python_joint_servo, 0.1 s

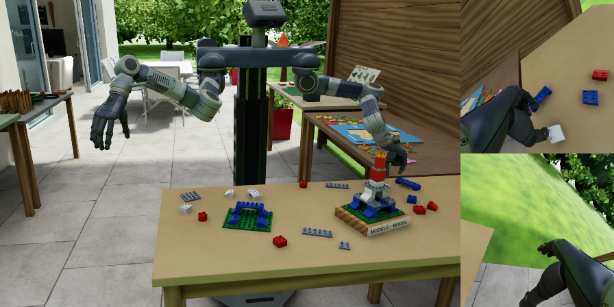R joints 11 85 56 65 -44 -89 -40, 562 -539 298, 0 0 -100, 91 -41 0, 96, tips 15 -12 123, 21 106 124, 4 106 125, -13 107 122, -28 104 102. L joints 78 78 -103 95 44 -96 119, 396 499 77, 0 0 -100, 13 -99 0, 28, tips 15 -17 124, 15 -76 126, 6 -43 74, -10 -40 66, -21 -39 59. Torso joints 519. Base. Camera 1658 -324 632, -94 12 -33, 12 99 0
right.servo_j([0.200, 1.479, 0.986, 1.135, -0.760, -1.559, -0.691])
right.gripper.move(0.096)
right.move_thumb(0.015, -0.012, 0.123)
right.move_index(0.021, 0.106, 0.124)
right.move_middle(0.004, 0.106, 0.125)
right.move_ring(-0.013, 0.107, 0.122)
right.move_little(-0.028, 0.104, 0.102)
left.servo_j([1.360, 1.359, -1.798, 1.654, 0.768, -1.677, 2.074])
left.gripper.move(0.028)
left.move_thumb(0.015, -0.017, 0.124)
left.move_index(0.015, -0.076, 0.126)
left.move_middle(0.006, -0.043, 0.074)
left.move_ring(-0.010, -0.040, 0.066)
left.move_little(-0.021, -0.039, 0.059)
torso.move(0.519)
base.move(0.000, 0.000, 0.000)

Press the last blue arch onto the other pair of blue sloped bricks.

right.servo_j([0.200, 1.480, 0.985, 1.134, -0.760, -1.559, -0.690])
left.servo_j([1.388, 1.364, -1.778, 1.524, 0.795, -1.666, 2.069])
left.move_thumb(0.015, -0.017, 0.125)
left.move_middle(0.006, -0.043, 0.075)
left.move_little(-0.021, -0.039, 0.060)
